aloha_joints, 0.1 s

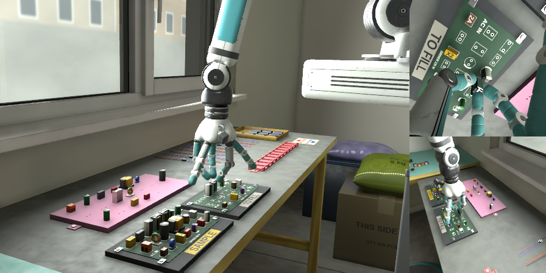R joints -32 43 125 -1 13 37, 396 212 54, 0 -1 -100, 100 -6 0, 18, tips 0 -17 147, 113 -37 129, 10 14 146, -10 14 146, -111 -36 131. Torso joints 762. Camera -272 999 348, 66 -73 -18, -74 -67 3
[-0.563, 0.742, 2.173, -0.024, 0.225, 0.644, 0.11, 0.000, -0.017, 0.147, 0.113, -0.037, 0.129, 0.010, 0.014, 0.146, -0.010, 0.014, 0.146, -0.111, -0.036, 0.131, 0.762]

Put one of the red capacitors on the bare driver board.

[-0.615, 0.801, 2.008, 0.006, 0.329, 0.550, 0.11, 0.000, -0.017, 0.147, 0.112, -0.036, 0.130, 0.009, 0.013, 0.146, -0.010, 0.014, 0.146, -0.112, -0.036, 0.129, 0.762]
